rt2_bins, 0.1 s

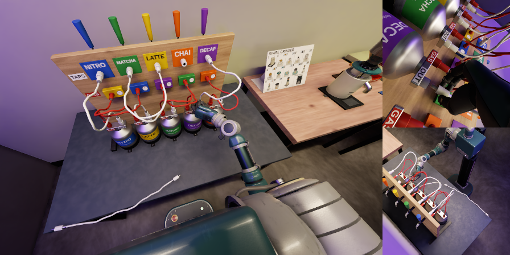R 570 -201 232, 98 -18 -8, 18 98 0, 12, tips 15 34 124, 24 61 125, 5 60 125, -11 43 56, -22 41 51. Base. Head -16 56. Camera 120 -23 719, 54 -15 -83, -28 -96 0

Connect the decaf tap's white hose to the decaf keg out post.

0 133 128 128 128 128 128 255 128 128 128 128 128 128 128 128 128 128 128 128 128 128 128 128 128 128 128 128
